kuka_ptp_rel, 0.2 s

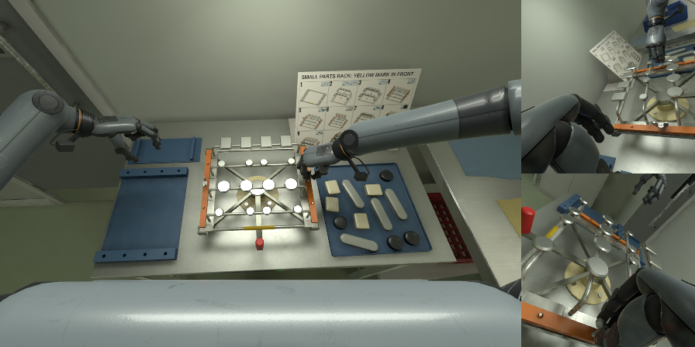R joints 83 64 -118 110 123 -13 -53, 472 -156 127, 0 0 -100, 22 98 0, 6, tips 16 33 124, 24 55 125, 6 56 124, -13 42 58. L joints 3 65 -7 105 101 -64 -36, 493 322 231, -12 -23 -97, -64 76 -10, 50, tips 16 -13 124, 27 -80 125, 6 -80 125, -13 -40 67. Torso joints 869. Base. Head 0 60. Camera 116 0 753, 50 0 -87, 0 -100 0

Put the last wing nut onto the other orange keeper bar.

R: PTP_REL {A1 2.35, A2 -0.91, A3 -3.47, A4 0.91, A5 -0.57, A6 3.59, A7 2.63}
R: GRIP(0.0)
L: PTP_REL {A1 -0.17, A2 0.05, A3 0.13, A4 0.10, A5 0.06, A6 0.03, A7 -0.04}
L: GRIP(50.2)
